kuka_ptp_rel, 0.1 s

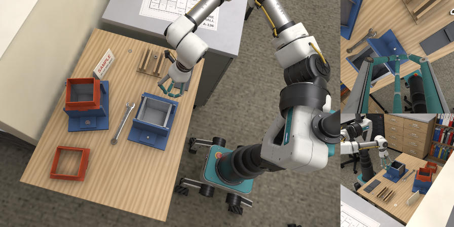R joints 113 48 -105 117 -89 75 41, 481 -111 120, 16 8 -98, -87 -45 -18, 7, tips 0 -8 199, 9 5 200, -9 6 200. Torso joints 259. Base. Camera 421 319 987, 2 -37 -93, -95 -31 10

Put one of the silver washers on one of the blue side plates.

PTP_REL {A1 -1.94, A2 -0.13, A3 0.18, A4 -3.19, A5 2.83, A6 -0.18, A7 -4.73}
GRIP(0.0)
